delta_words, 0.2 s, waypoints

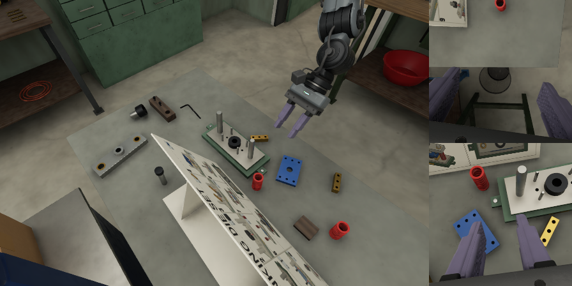R 171 499 426, -49 78 -38, -63 -1 78, 38. L 380 319 88, -15 99 5, 87 11 48, 94. Base. Camera 627, -4 79 61, 100 5 0

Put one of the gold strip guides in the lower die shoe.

R right 46 down 12 near 20 ccw 7 L right 0
